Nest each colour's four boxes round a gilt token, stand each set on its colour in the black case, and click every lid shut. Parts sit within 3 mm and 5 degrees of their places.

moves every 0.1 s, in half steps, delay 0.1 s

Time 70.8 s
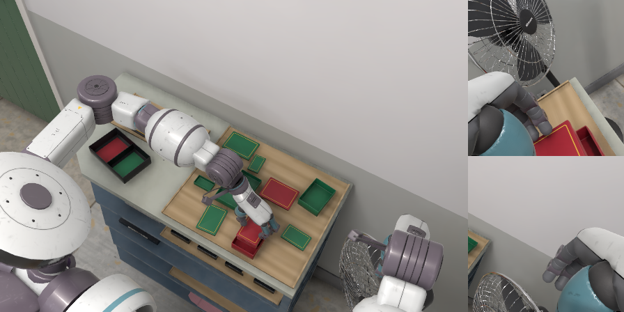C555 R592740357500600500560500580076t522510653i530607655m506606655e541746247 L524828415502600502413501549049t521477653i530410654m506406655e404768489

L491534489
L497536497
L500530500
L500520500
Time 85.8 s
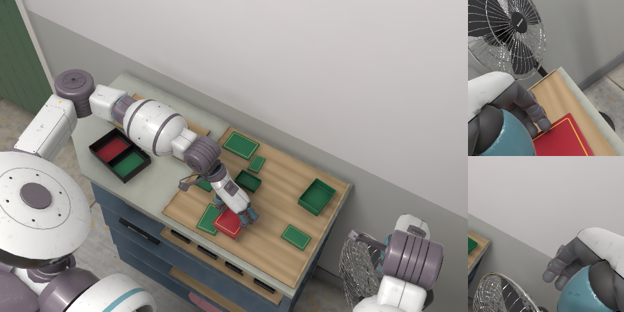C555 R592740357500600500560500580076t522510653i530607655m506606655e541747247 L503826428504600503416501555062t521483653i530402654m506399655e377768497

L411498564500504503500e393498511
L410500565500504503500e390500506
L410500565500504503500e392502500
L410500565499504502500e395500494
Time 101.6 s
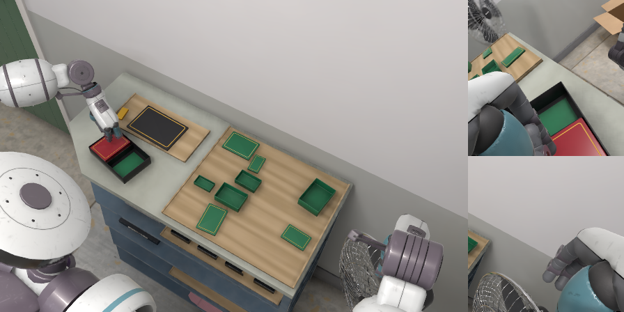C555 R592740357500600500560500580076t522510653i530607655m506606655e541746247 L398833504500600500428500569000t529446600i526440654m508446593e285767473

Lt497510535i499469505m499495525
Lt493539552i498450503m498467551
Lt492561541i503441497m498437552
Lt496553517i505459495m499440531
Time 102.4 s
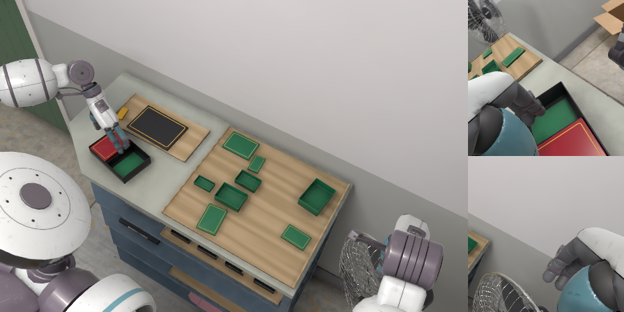C555 R592740357500600500560500580076t522510653i530607655m506606655e541746247 L398833504500600500428500569119t522512652i529372654m506372655e285767473

hold
Lt500501500
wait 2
L500500506500494500500t500495501i501501500
L501500514500484500500t500491501i501504500m500503499
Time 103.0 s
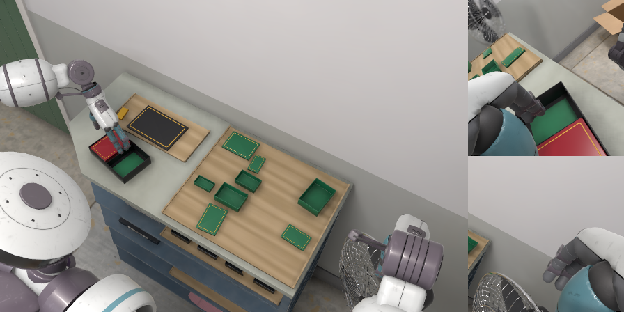C555 R592740357500600500560500580076t522510653i530607655m506606655e541746247 L398833504500600500427500569119t521514652i529372654m506370655e284767473

L502500520500476500500t500489501i500506500m500507499
L502500523500470500500t500490501i500505499m500510500
L502500525500464500500t500490500i500505498m500510500
L501502527500462500500t500489500i500506499m500510500
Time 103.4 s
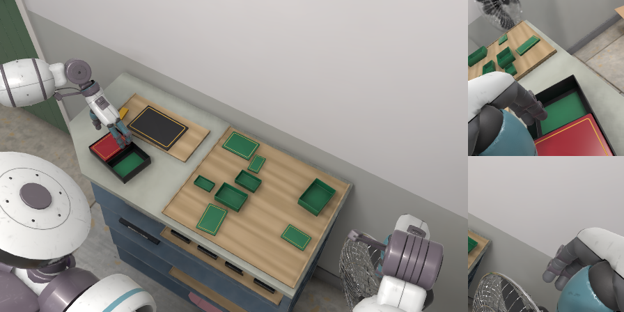C555 R592740357500600500560500580076t522510653i530607655m506606655e541746247 L399833508500600500415500553099t522500654i530382655m506379654e282766471

L501502527501464498500t500489500i500508500m500510500
L501502527501464498500t500489500i500510500m500511500
L502500528503462500500t500490500i500510500m500511500
L502500528503462500500t500491500i500510500m500511500
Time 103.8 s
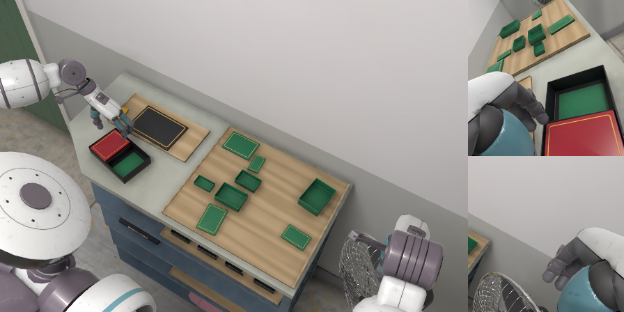C555 R592740357500600500560500580076t522510653i530607655m506606655e541746247 L399833514500600499404500527073t522486653i530393655m506393654e279766468

L501502527500464500500t500492500i500510500m500511500
L501502527500464500500t500503500i500501500m499500500
L502502528501462498500t500491498i500507499m500503499
L502500528503462500500t500501500i500502500m500502500
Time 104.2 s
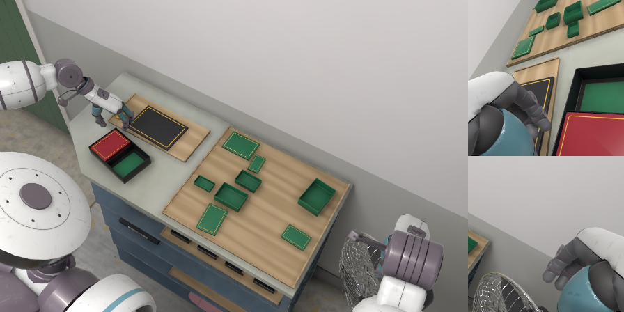C555 R592740357500600500560500580076t522510653i530607655m506606655e541746247 L399833521500600499400500499059t522481653i530401655m506401654e277765467

L501500527503464500500t500498500i500505500m500505500
L501500527501464498500t500497500m500501500
L501502527500462500500t501479496i500513498m500505499e497490500
L502502528502462501500t500501500i500501500m500501500e502494501
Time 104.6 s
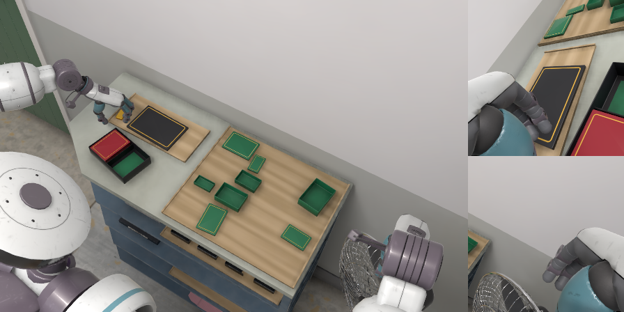C555 R592740357500600500560500580076t522510653i530607655m506606655e541746247 L400833527500600499404500471048t522475653i530408654m506406654e277764466

L504500529503462500500t499506501m500501501e503500503
L501504527502464501500t499510502e506502505
L501500527502464501500e508502506
L502500528503462500500e511502509
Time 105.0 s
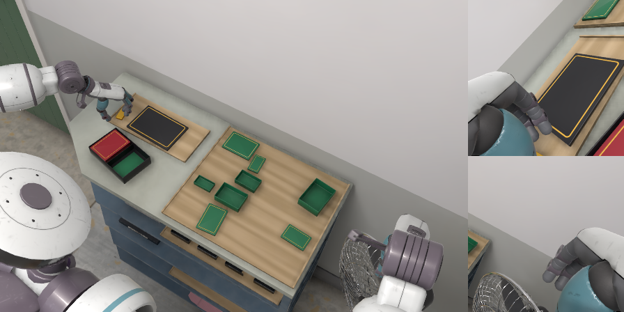C555 R592740357500600500560500580076t522510653i530607655m506606655e541746247 L400834533500600499416499445048t521476653i530408654m506407655e278765467

L502500528503462500500e512502510
L502500528500462500500e515502513
L501502527500464500500
L501502527502464501500
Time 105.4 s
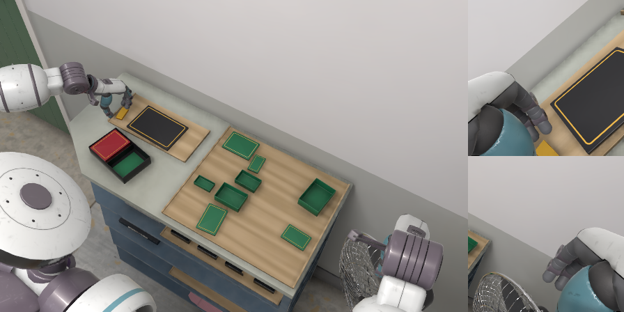C555 R592740357500600500560500580076t522510653i530607655m506606655e541746247 L401834539500600499436500423049t521477653i530408654m506407655e281765470

L502502525502464501500
L503500524502468501500
L502500520502474501500
L502500513502482501500
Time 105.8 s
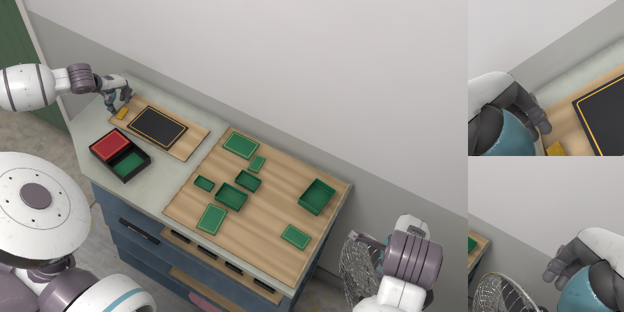C555 R592740357500600499560500580076t522510653i530607655m506606655e541746247 L401834545500600499457500410049t521477653i530408654m506407655e285766473

hold
L500500500500498500500
L500500500
hold
